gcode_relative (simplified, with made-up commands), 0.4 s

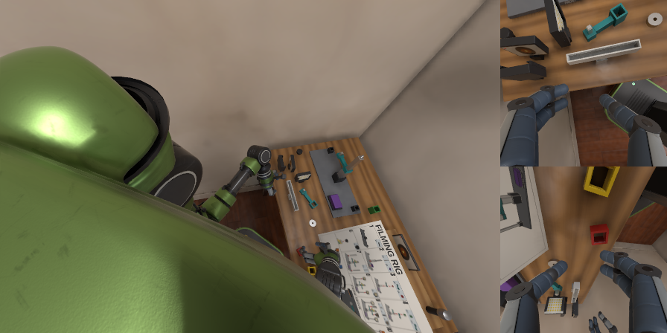R 262 -166 83, 21 35 -91, -86 51 0, 47, tips 0 -33 145, 12 32 146, -12 32 146. L 405 121 112, 32 -27 -91, -84 -52 -15, 46, tips 0 32 145, 12 -30 146, -12 -30 146. Base. Camera 80 36 962, 35 25 -90, 58 -81 0

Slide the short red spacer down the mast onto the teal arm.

T1 G91 G1 X-24.1 Y-2.0 Z-9.8 A0.0 B0.0 C0.8 S47.2
T2 G91 G1 X-0.3 Y0.0 Z0.1 A0.0 B0.0 C0.0 S45.4
